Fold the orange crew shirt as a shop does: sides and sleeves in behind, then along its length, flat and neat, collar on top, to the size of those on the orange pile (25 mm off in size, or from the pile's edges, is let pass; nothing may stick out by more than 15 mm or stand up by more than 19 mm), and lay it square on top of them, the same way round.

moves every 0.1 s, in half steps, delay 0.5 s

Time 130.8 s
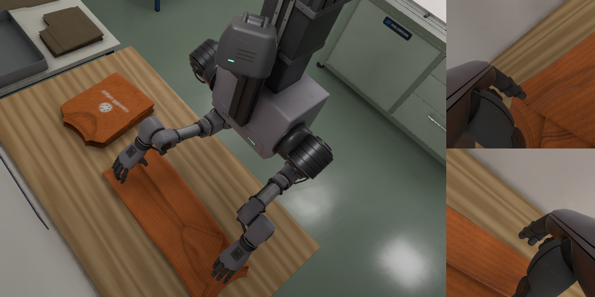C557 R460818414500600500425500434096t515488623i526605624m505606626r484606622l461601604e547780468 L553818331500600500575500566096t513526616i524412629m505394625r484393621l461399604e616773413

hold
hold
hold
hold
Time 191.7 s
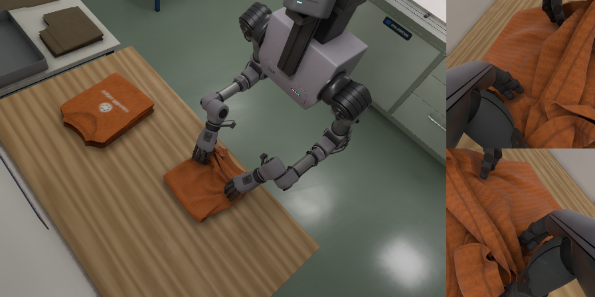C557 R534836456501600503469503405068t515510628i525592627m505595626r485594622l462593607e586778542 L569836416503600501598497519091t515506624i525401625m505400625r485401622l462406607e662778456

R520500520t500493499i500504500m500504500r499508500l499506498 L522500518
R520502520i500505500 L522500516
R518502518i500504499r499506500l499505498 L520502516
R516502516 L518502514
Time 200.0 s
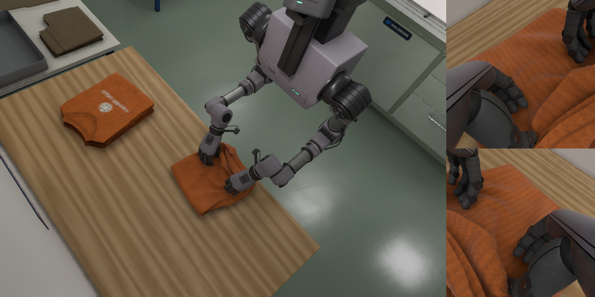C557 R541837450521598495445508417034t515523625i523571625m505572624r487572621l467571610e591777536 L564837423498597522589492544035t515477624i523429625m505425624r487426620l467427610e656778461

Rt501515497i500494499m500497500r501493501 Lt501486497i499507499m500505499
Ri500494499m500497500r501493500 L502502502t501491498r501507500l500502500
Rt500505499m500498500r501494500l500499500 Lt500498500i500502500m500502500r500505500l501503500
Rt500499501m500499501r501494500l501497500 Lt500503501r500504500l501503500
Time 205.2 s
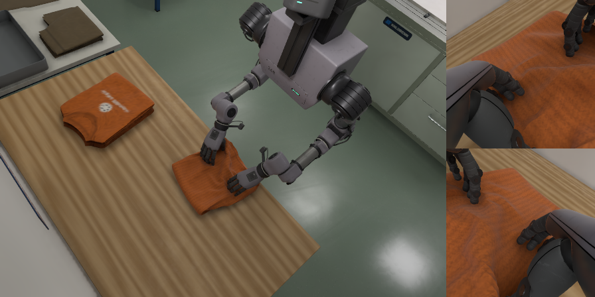C557 R544837455516598489445500417080t515500624i525595626m505596625r485599621l462594607e596772544 L570837425491598519590500544083t515501624i525405626m505401625r484399620l462406607e665773464

Rt500498500i500499500m500500501r500497501l500499501 Lt500497500i500502500r500505501l500499500
Rt500505500i500497500m500498500r501492501l501496502 Lm500502500r500505500l500499500
Rt500510501i500494501m500496500r501490500 Li500501499m500502500r500505500l500501500
Rr501491500 Lt500502500l500501500
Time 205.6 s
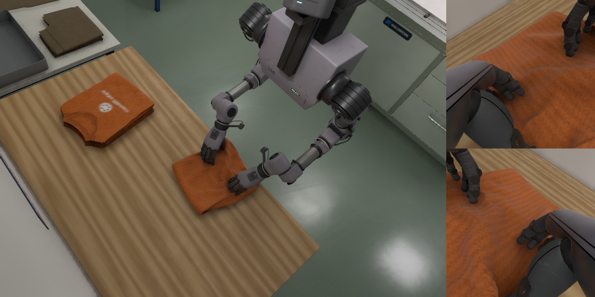C557 R545837456516598488445499417082t515499625i525595626m505597625r484601621l462594607e596772545 L570837425491598519590500544074t515495625i525408626m505403625r485405621l463412609e666773464

Rt500504500m500497500r501492500l501497501 Lr500504500
Rt500499499i500499499 Lm500501500l500500499
Rt500497499i500501499 Lt500502499l500501500
Ri500500499m500497500r500495500l500498500 Li500499500
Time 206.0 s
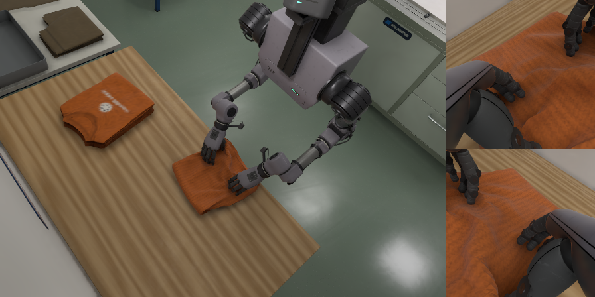C557 R544837456516598488445499417073t515505625i525592626m505595625r485596621l463591609e596772545 L570837425491598519590500544069t515491625i524410626m505406625r485410621l463412610e666773464

Rt500499500i500499500m500496501r501493500l501496500
Lt500499500i500501500m500502500r500503500l500501500
Lt500499500i500501500
R504506504500500498500t500499500 L504502502m500501500
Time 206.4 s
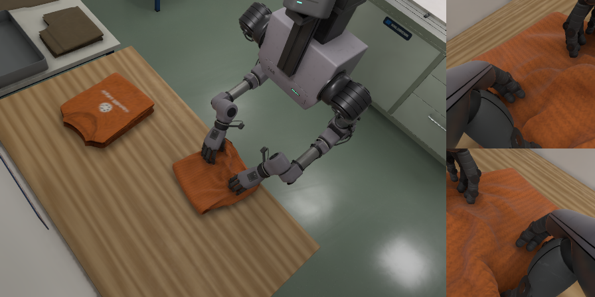C557 R544837456516598488445499417069t515507625i524589626m505593625r485591621l463588609e596772545 L570837425491598519590500544069t515493625i524411625m505407625r486412621l464414609e666773464

R506508506t500494500i500505500m500503500r500503501l499505499 L506502504t500505501i500495501m500496501r500496501l499495499
R508508508500500500500t500486499i501511500m500511500r499512501l497513496 L506502504500500500500t500514500i501488500m500490500r499488501l498489497
R508506510t500483498i501513500m500515500r499516500l496517494 L506502504t500518499i501486499m500487500r499485500l497485494
R506506508t500484498i501512499m500514500r499515500 L506502504i501491499m500488499r499487499l497488495
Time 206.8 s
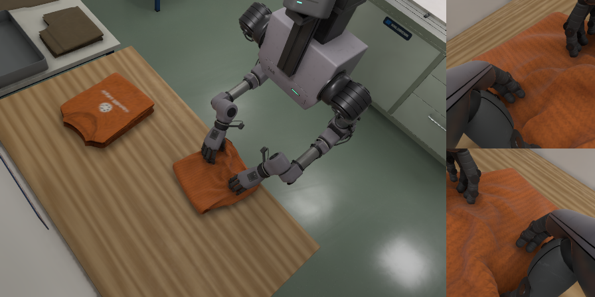C557 R544837456516598488445499417068t515507625i524588626m505591625r486587621l464584609e596772545 L570837425491598519590500544069t515493624i524411625m505408625r486413621l464415609e666773464

R504508506t500484496m500513499r499514499 L504502502i501494498m500491499r499487499
R506508506t500484495m500510499r499514498 L504502502500500502500i500498499r499489499
R506506506t499487495r499511498 L506500502r499491499
R504506504t499493497r499509498 L506500502
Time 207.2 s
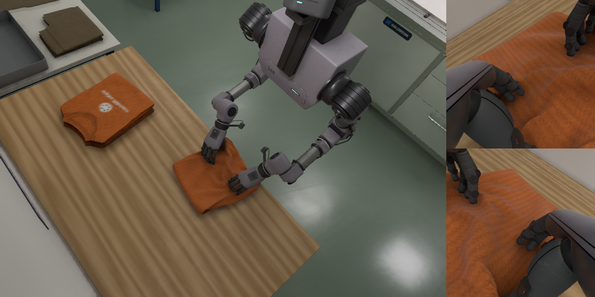C557 R545837457516598487445498417083t515500625i525599626m505597625r485594622l462596606e597771546 L572837426490598519590500544091t515505625i525400626m505400626r485404622l462404606e666772465

R502504502 L502500500m500502501r500498499
R504504504t500499500m500499500r500502499 L502500502m500503501r500500499
Rt500501501r500500499 Lr500501500
Rt500503501m500497501r500498500 L502502500r500502500
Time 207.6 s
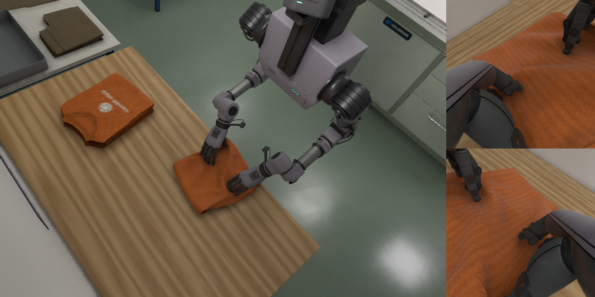C557 R546837458515598487445498417096t515484621i526604625m505610625r484609621l460602603e597771547 L573837427490598518590501544096t515512623i526398626m505391625r484390621l460398603e668772465

Rt500503501m500496501r500497501 Lm500501500r500503501
Rt500504501m500495501r500496501 Lr500504501
Rt500504501m500494501r500496501
Rm500494502r500495501 Lr500504501
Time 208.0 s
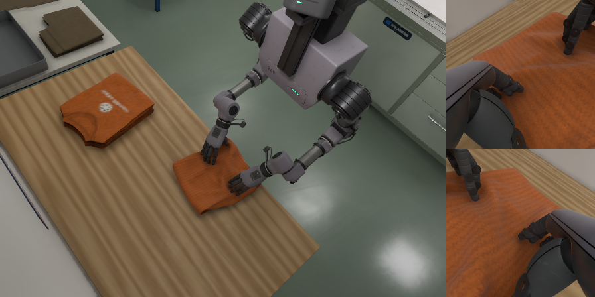C557 R546838458515598487445498417096t515482621i526604625m505612624r483612620l460602603e598770547 L573837427489598518590501544096t515512623i525399626m505393626r483389620l460398603e668771465

Rt499503501m500494501 L502502502
Rt499504502m500494502r500496501 Lr500503501
Rt500505502r500496502 Lm500501500
Rr500496502 L502502502
Rt500505501m500495501 Lr500502500
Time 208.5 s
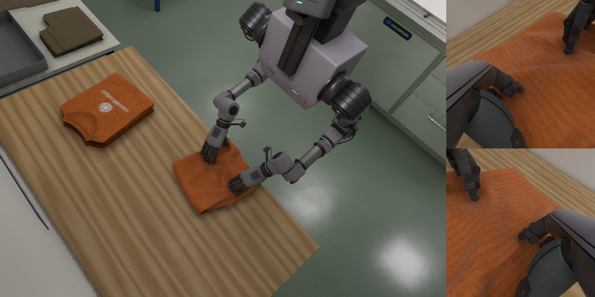C557 R546838458515598487445498417096t515486622i526604625m505609625r484609621l460602603e598770547 L573837427489598518590502544096t515512623i525399626m505393625r484392621l460398603e668771465

Rr500496501
hold
Rt500501500 Lr500502501
hold
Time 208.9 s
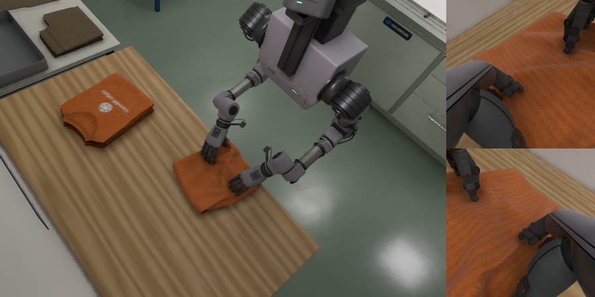C557 R546837458515598487445498417096t515489623i526604625m505607626r484608621l460602603e598770547 L573838427489598518590502544096t515512623i525399626m505394625r484393622l460398603e669771465

hold
Rm500496500 Lm500500499
hold
Rt501501500
hold
Lm500500501
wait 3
Rt500501500m500498501
hold
hold
Lr500501500
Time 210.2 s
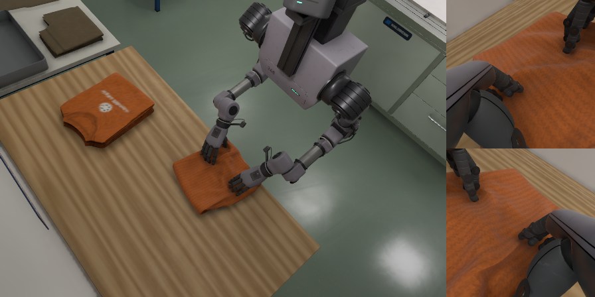C557 R546837458515598487445498417096t516491623i526604625m505606625r484606622l460602603e597770547 L573838427489598518590502544096t515512623i525399626m505393625r484394621l460398603e669771465

Rr500498500
Lm500501500
hold
hold
Rt499501500
Rm500498500 Lr500502501
hold
Rr500497501
hold
Rm500498501
Rt500501500
hold
hold
Rt500501501r500497502
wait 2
Rt501501500
Lr500501500
Rr500497500
hold
Rt500501500
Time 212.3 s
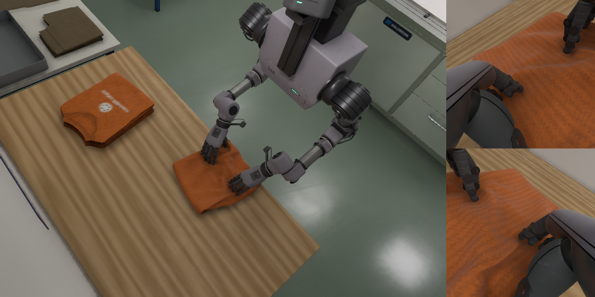C557 R546837458515598487445498417096t516491623i526604625m505606625r484606622l460602603e598770547 L573838427489598518590502544096t515512623i526398626m505394625r484394622l460398603e669771465

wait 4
R504490502 L502484502
R504472502 L502468502
R502464502t499499500 L502464500
R500462500t499497500m500501499r500501500 L500462498r500499500
R500462498t499496500r500502499 L498462498
R500464500r500502499 L498464500
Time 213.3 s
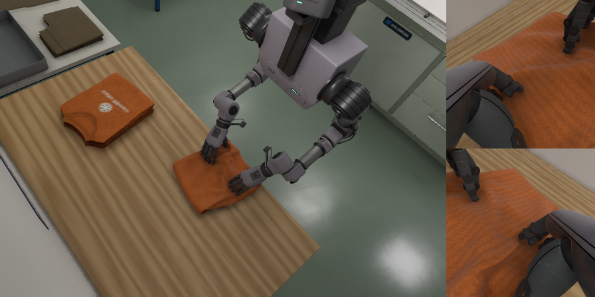C557 R546836458515598487445498417096t516491623i526604625m505606626r484605622l460602603e598770548 L573836427489598518590501544096t515512623i526398626m505394625r484394622l460398603e669771466

R496476500498496504500m500501500 L500476496498502502500
R490488498494492506500r500501500 L498488488494506506500
R486494496492490510500 L498494482490510508500
R482492494492490512500 L498492480488512510500
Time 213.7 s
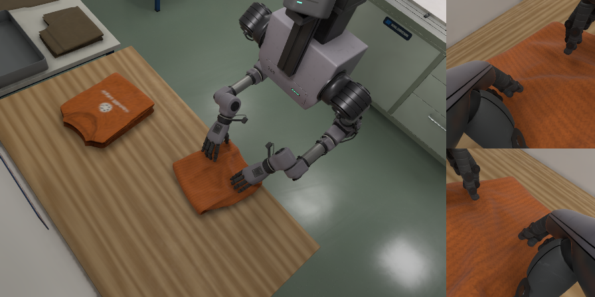C557 R547828458516598488445499417096t515489623i526604625m505605625r484605622l460602603e599769548 L574828427490598518590501544096t515512623i526398626m505394625r484394622l460398603e670770466

R482492494492488512500 L498492480488512510500
R480492496490486514500 L498492478488514512500
R478492496488486516500 L496492476486514512500
R478490494488486516500 L496490476486514512500
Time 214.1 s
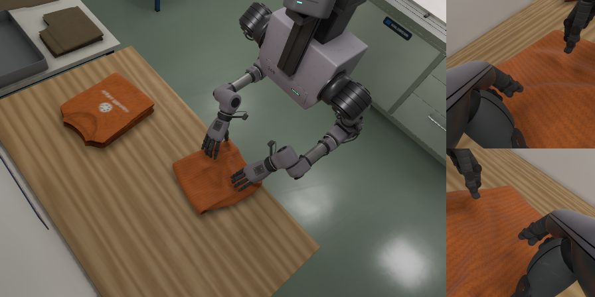C557 R545825458513598486448495415096t515488623i526604625m505606625r484606621l460602603e598769550 L573824425487598516591505541096t515512623i526398626m505394625r484393622l460398603e672770465

R478490494490486514500 L498492476488514512500
R478492496490488514500 L498492476486512512500
R482492496490488514500 L496492478486512512500
R484494496492488512500 L498494482488512510500
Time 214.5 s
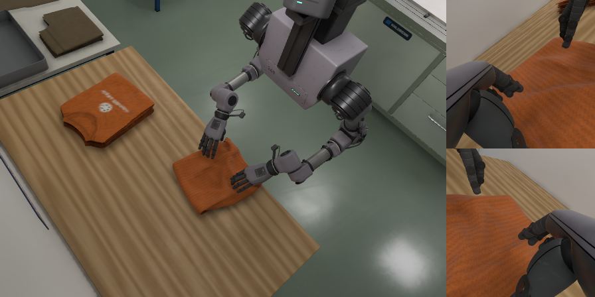C557 R540823457504598479459482411096t515488623i526604625m505606625r484606622l460602603e592770554 L572822420480598507594518530096t515512623i526398625m505394625r484393622l460398603e676770457

R484494496492490510500 L498494482490510508500
R486494496494492508500 L498496486492508508500
R494496498496496506500 L498496494
R498500500 L500500498
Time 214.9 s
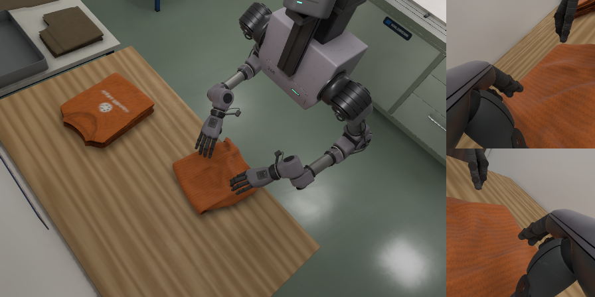C557 R535820455496596471471471409096t515488623i526604625m505606625r484606622l460602603e588771556 L571820414471596500594529518096t515512623i526398625m505394625r484393622l460398603e679770451

hold
hold
hold
hold
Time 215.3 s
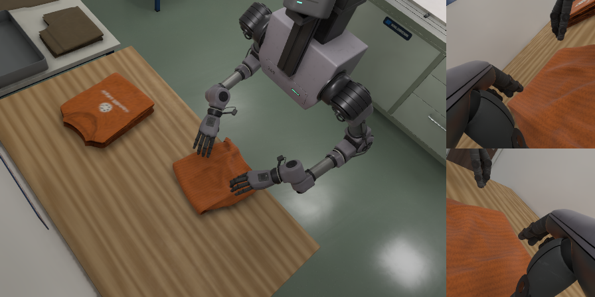C557 R532819454491594467478466409096t515488623i526604625m505606625r484606622l460602603e586771556 L571819411466594496593534510096t515512623i526398625m505394625r484393622l460398603e680770449

hold
hold
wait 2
L500498500
hold
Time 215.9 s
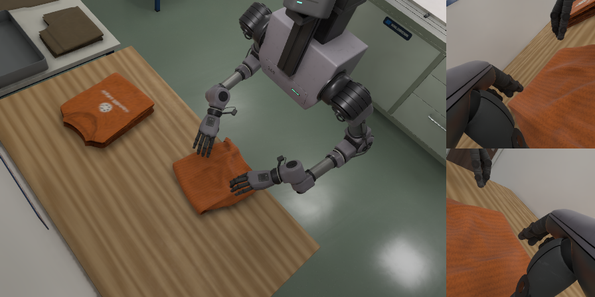C557 R532819454491594467478465409096t515488623i526604625m505606625r484606622l460602603e586771556 L571819411466594496593534511096t515512623i526397625m505394625r484393622l460398603e680770449

L500500500
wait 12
B494500500
B483501500
B469501500
R508502506 B458502500
B448502500
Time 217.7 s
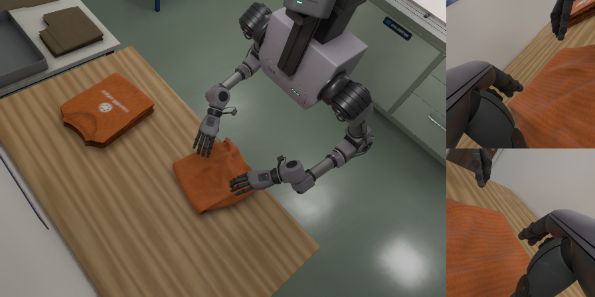C557 R532819454491594467478465409096t515488623i526604625m505606625r484606622l460602603e586771556 L571819411466594496593534511096t515512623i526397625m505394625r484393622l460398603e680770449

B442502500
B439502500
L500500502 B438502500
B441502500
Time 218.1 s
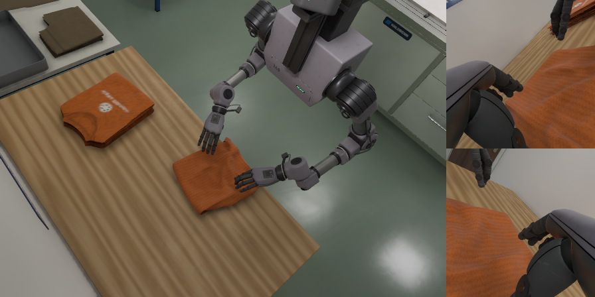C557 R541819462491594467478465409096t515488623i526604625m505606625r484606622l460602603e595771564 L580819418466594496593534511096t515512623i526397625m505394625r484393622l460398603e689770456

B447502500
B455502500
B467501500
B480501500
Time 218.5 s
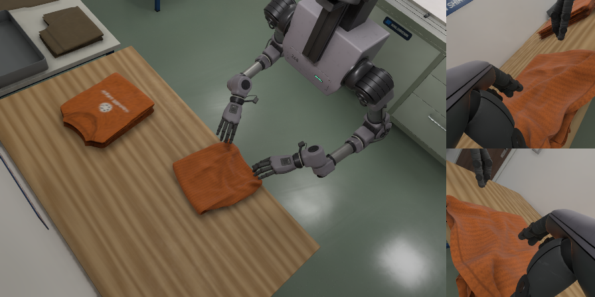C557 R562819479491594467478466409096t515488623i526604625m505606625r484606622l460602603e616771581 L600819435466594496593534511096t515512623i526397625m505394625r484393622l460398603e709770473

hold
hold
hold
hold
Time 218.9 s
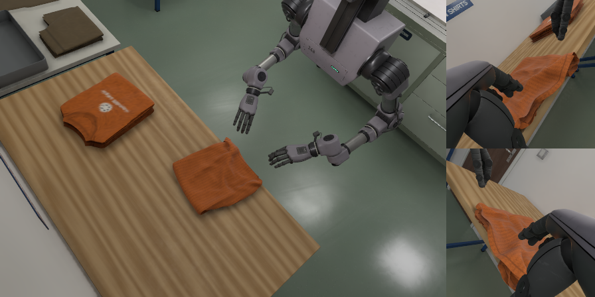C557 R577819491492594467478466409096t515488623i526604625m505606625r484606622l460602603e629771591 L615819448466594496593534511096t515512623i526396625m505394625r484393622l460398603e722770484

hold
hold
hold
hold
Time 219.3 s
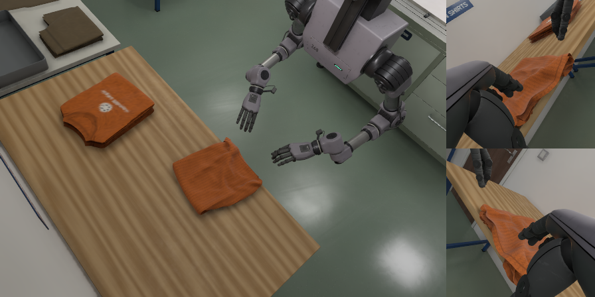C557 R579819492491594466478465409096t515488623i526604625m505606625r484606622l460602603e632771594 L617819449466594496593535511096t515512623i526396625m505394625r484393622l460398603e726770487

hold
hold
hold
hold
